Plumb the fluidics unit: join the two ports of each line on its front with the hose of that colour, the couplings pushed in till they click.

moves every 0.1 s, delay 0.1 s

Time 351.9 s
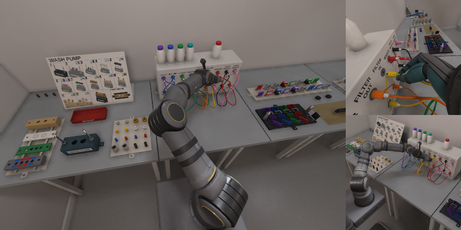C551 R554624418491561579599517498000t512532605i513547606m505537556e497579311 E490551

hold
R502499499
hold
hold
R501500500
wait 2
R500498502
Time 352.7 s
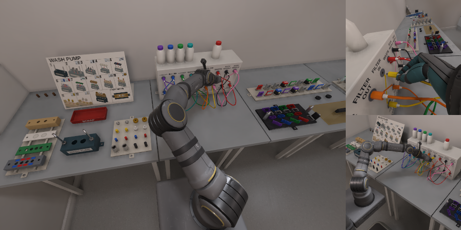C551 R554624417491561579599517498000t512532605i513547606m505537556e497579311 E490551

R500496503
R500495505
R500497505
R500499506
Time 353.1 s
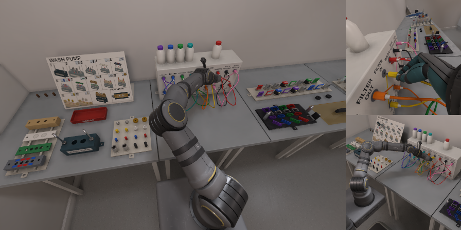C551 R554623418491561579599517498000t512532605i513547606m505537556e497579311 E490551

R500500505
R500500505
R499499505
hold
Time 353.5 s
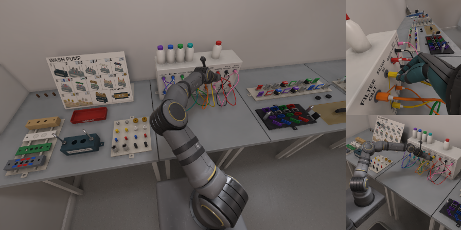C551 R554623420491561579599517498000t512532605i513547606m505537556e498580312 E490551

hold
hold
R502501505t501508497i501491497
R502502508i502490497
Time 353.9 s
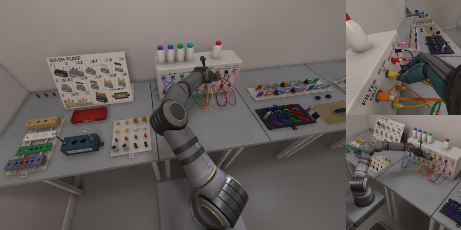C551 R554623421491561579599517498000t512532605i513547606m505537556e498580313 E490551

R502502509t502509497m500501499
R499501509m500501498
R497500509
R496500509501499500500t503508498
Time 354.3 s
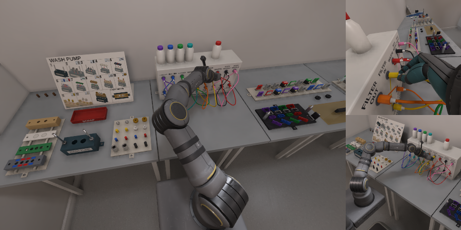C551 R554623422491561579599517498000t510534604i514548607m505538555e499581315 E490551

hold
hold
hold
hold
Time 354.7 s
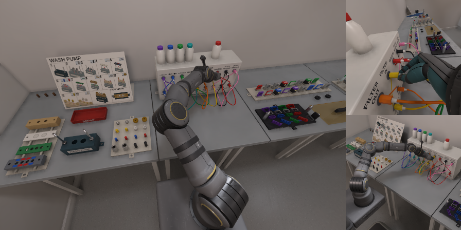C551 R554623423491561579599517498000t509535604i513549607m505538555e499582315 E490551

R496502508
R495502509
R494502512
R494502514
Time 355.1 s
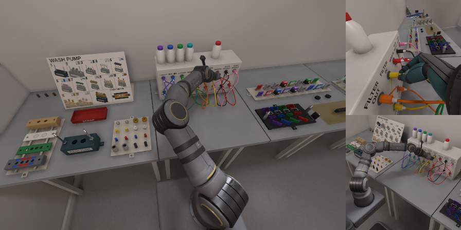C551 R554623423491561579599517498000t509535604i513549607m505538555e499582315 E490551

R495501513
R495501513
R496501510
R498502507
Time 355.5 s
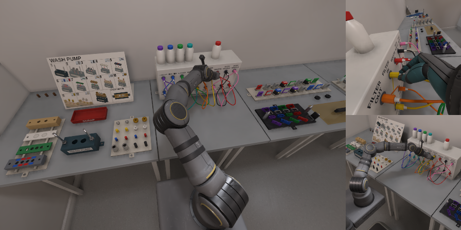C550 R553623425492561579599517497000t509535604i513550607m505538555e499583317 E490551

R501502503
R503502499
R503502499
hold
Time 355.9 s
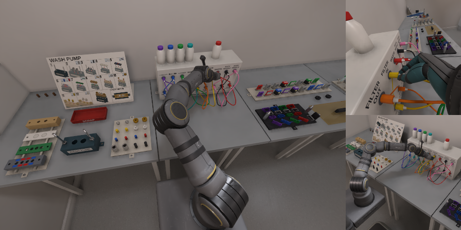C551 R554623423491561579599517498000t510534604i514548607m505538554e499582315 E490551

hold
hold
R501498499t503506498i501491497
R502495496t502496500i499502499m500499503
R502489492t502484500i499514499m500499506
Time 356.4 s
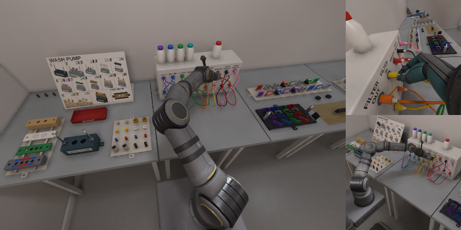C551 R554623422491561579599517499000t511533605i514547606m505538555e499581314 E490551

R503483486t502481500i499519499m500499507
R503476480m500499504
R504471476m500500502
R505468472m500500501
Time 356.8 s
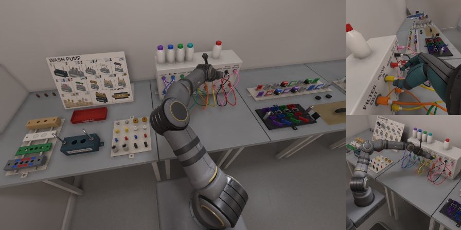C551 R555617417491560579599517499022t513515605i513564605m505536561e499577310 E490551

R506469470
R506475473
R504483480
R503491489
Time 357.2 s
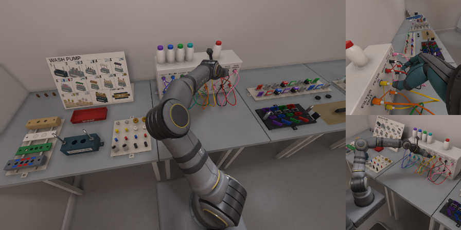C551 R557607408491560579599517499025t513513605i513566605m505536562e498568302 E490551

hold
hold
hold
hold
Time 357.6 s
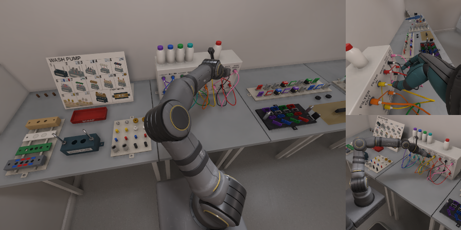C551 R557605406491561579599517499025t513513605i513566605m505536562e498566299 E490551

hold
hold
hold
hold
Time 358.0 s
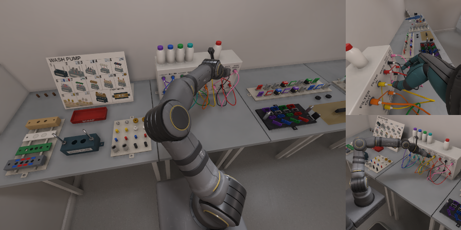C551 R557605406491561579599517499025t513513605i513566605m505536562e498567299 E490551

hold
hold
hold
hold
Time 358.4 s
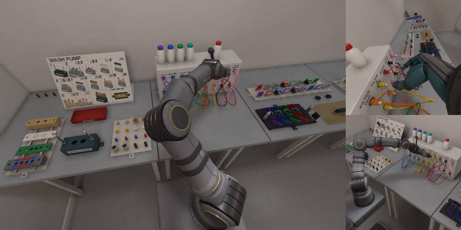C551 R557605406491561579599517499025t513513605i513566605m505536562e498567299 E490551

done
